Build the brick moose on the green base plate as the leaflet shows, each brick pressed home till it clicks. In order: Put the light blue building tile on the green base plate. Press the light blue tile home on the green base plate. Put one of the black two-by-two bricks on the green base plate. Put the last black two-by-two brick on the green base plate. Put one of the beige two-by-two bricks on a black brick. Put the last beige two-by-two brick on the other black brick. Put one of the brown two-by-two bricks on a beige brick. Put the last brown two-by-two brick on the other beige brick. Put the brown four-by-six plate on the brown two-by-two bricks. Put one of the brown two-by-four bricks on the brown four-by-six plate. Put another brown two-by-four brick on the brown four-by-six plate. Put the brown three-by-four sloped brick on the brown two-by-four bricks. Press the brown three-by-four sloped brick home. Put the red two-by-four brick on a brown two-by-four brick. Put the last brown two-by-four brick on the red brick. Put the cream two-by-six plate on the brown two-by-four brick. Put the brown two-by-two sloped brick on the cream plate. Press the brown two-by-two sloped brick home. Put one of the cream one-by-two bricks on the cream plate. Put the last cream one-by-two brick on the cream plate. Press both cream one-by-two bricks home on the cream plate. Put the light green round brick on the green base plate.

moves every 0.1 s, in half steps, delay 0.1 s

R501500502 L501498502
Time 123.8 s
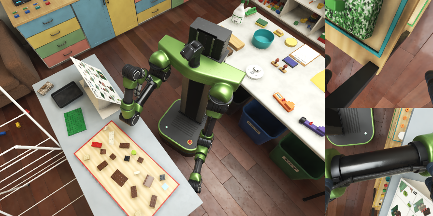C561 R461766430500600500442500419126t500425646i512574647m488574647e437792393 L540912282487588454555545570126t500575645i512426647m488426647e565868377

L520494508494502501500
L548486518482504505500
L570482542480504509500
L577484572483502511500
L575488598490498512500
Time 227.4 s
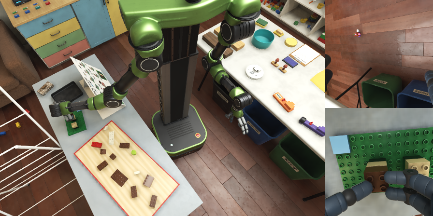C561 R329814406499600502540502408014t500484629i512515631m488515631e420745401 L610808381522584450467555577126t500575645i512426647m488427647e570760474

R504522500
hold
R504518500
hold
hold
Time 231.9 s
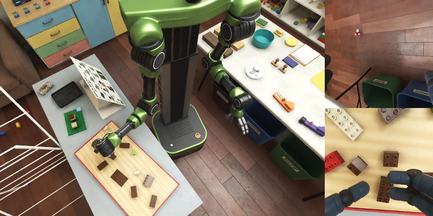C561 R404806337498600502584503446022t500480629i512519631m488519630e469763396 L610808381522584450467555577126t500575645i512426647m488427647e570760474

R593536419497482499500
R568540441
R545538460
R521526480499498498500
hold
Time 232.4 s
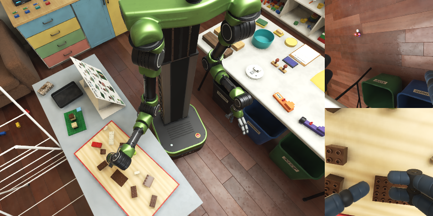C561 R422813321497600501590503456022t500480629i512519631m488519630e471763393 L610808381522584450467555577126t500575645i512426647m488427647e570760474

hold
hold
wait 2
B500500499
B500501489
B499503471
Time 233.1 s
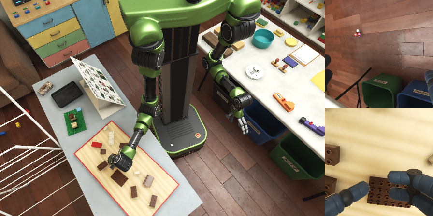C561 R423815320498600501590502457022t500480629i512519631m488519630e471763392 L610808381522584450467555577126t500575645i512426647m488427647e570760474

B498504456
R502498504 B498504452
B499504460
B499502477
hold
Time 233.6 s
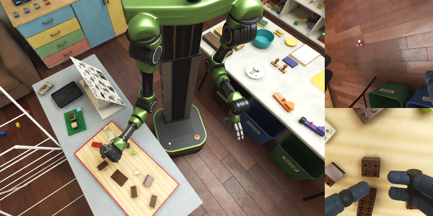C561 R409815335498600501584502445022t500480629i512519631m488519630e466763401 L602808371515584447477555580126t500575645i512426647m488427647e574760469

hold
hold
hold
hold
R501518502500512500500
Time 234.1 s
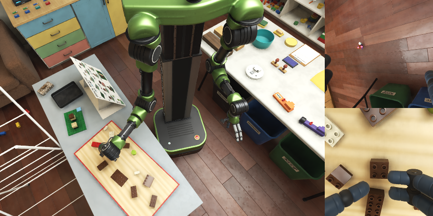C561 R408815337498600501583502444022t500480629i512519631m488519630e465763401 L601808370514584447478555581126t500575645i512426647m488427647e575760468

R503536501500524500500
R503544501500522500500
R503538501
R501526502
R501516502
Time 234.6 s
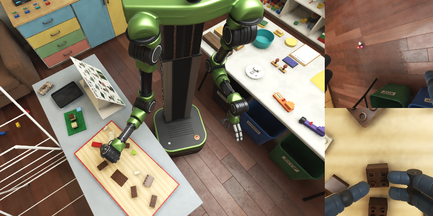C561 R408822336498600502576502435022t500480629i512519631m488519630e464763400 L601808370514584447478555581126t500575645i512426647m488427647e575760468

R501508502
hold
R501500502
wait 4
R500498504
hold
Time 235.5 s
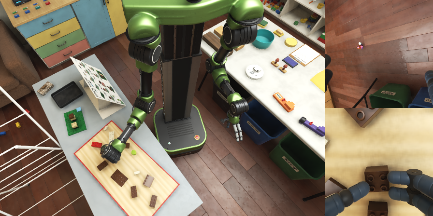C561 R408824337498600501576502435022t500480629i512519631m488519630e464762400 L601808370514584447478555581126t500575645i512426647m488427647e575760468

hold
hold
R500498500500502500500t500503500i500496500m500496500
Rt500504500i500495500m500495500
Ri500495500
Rt500504501i500495500m500495500
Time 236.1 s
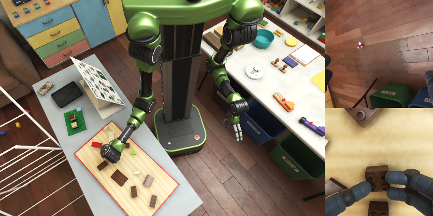C561 R408824337498600502576502435016t500483629i512516631m488516630e464762399 L601808370514584447478555581126t500575645i512426647m488427647e575760468

Rt500500501i500495500m500498500
Rt500507496i500495497m500495497
R501500502t500515489i500489493m500489493
Rt500521483i500485489m500485490
Rt500521484i500485490m500485491
R501496502i500484490m500484491
R501486502
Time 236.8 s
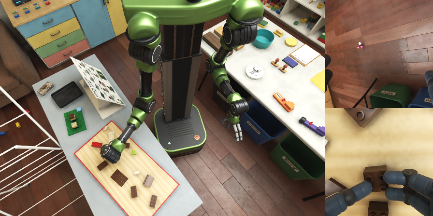C561 R408824337498600502576502435014t500483629i512514631m488515630e464762399 L601808370514584447478555581126t500575645i512426647m488427647e575760468

R497472504
R482448517500502500500
R459426533499504498500
R427420559499510498500
R398428581500518500500
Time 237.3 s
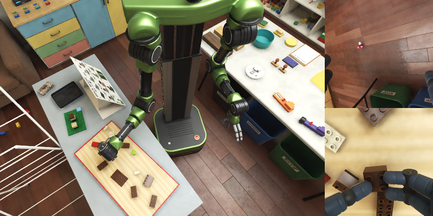C561 R404815339499600501575502434014t500483629i512514631m488515630e464763400 L601808370514584447478555581126t500575645i512426647m488427647e575760468

R378444594500522500500
R370456601501526502500
R368466602501526502500
R367474604501528502500
R366482605501528502500
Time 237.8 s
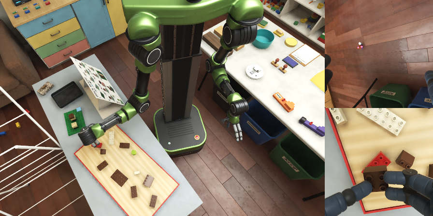C561 R378804359499600501563501422014t500483629i512514631m488514630e456761400 L601808370514584447478555581126t500575645i512426647m488427647e575760468

R366488605501528502500
R364496606501526502500
R367504604501526502500
R375512598501522502500
R391520585501520502500
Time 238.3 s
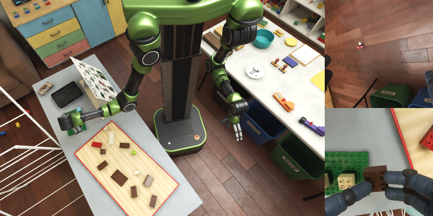C561 R350803381500600501546501411014t500483629i512514631m488514630e438756400 L601808370514584447478555581126t500575645i512426647m488427647e575760468

R418526564501514502500
R446532544
R472530524
R490524510
R497516504
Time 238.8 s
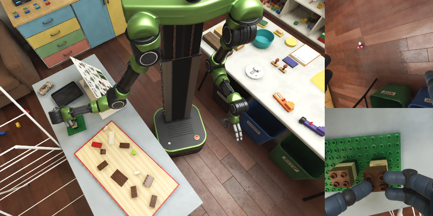C561 R336809392500600502539501408014t500483629i512514631m488514630e425749401 L601808370514584447478555581126t500575645i512426647m488427647e575760468

R501512502
R503508501
R503506501
hold
hold
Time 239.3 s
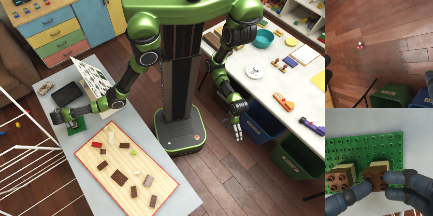C561 R335812392499600502539502408014t500483629i512514631m488514630e424749401 L601808370514584447478555581126t500575645i512426647m488427647e575760468

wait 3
R500498496500502500500
R500500491
R500504491
R500508496500502500500
R502510499
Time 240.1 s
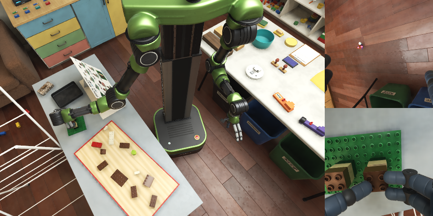C561 R335812391499600502538502408014t500483629i512514631m488514630e424748400 L601808370514584447478555581126t500575645i512426647m488427647e575760468

R501510502
R504512503
R504512503
R504518503
R504520503
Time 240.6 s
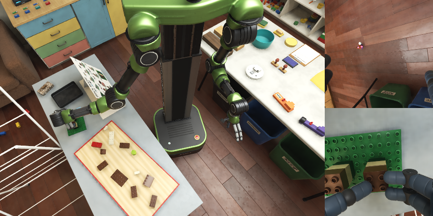C561 R335814391499600502538502407014t500483629i512514631m488515630e423748400 L601808370514584447478555581126t500575645i512426647m488427647e575760468

R504520503
hold
hold
R504506503t500517489i500488494m500488495
R501498502t500506497i500495499m500496499
R501496502t500499500i500501500m500501500
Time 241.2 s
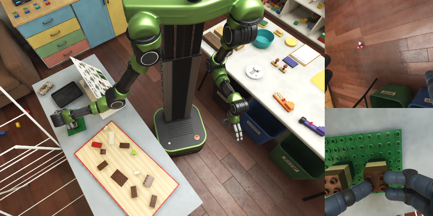C561 R335815391499600502538502407014t500483629i512514630m488514630e423748400 L601808370514584447478555581126t500575645i512426647m488427647e575760468

Rt500498500i500502500m500502500
Rt500497500i500503500m500503500
Rt500498500i500504500m500504500
hold
hold
